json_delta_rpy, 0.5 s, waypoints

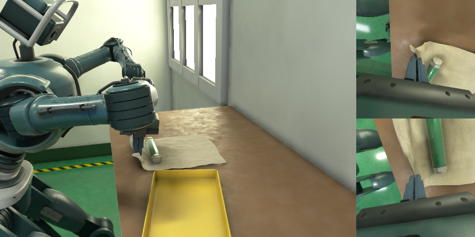R 317 -84 854, -9 20 -98, 100 0 -9, 2. L 315 92 854, -8 -19 -98, 100 1 -8, 2. Base. Camera 259 -1034 1266, 18 93 -31, 98 -20 -2

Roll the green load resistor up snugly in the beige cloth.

{"right": {"position": {"x": 54.5, "y": 0.5, "z": 18.8}, "rotation": {"roll": 0.2, "pitch": 10.0, "yaw": 0.0}, "grip": 0.00}, "left": {"position": {"x": 55.7, "y": 0.0, "z": 19.4}, "rotation": {"roll": 0.1, "pitch": 10.1, "yaw": 0.0}, "grip": 0.05}, "base": {"forward": -0.1, "left": 0.0, "turn_left": 0.0}}
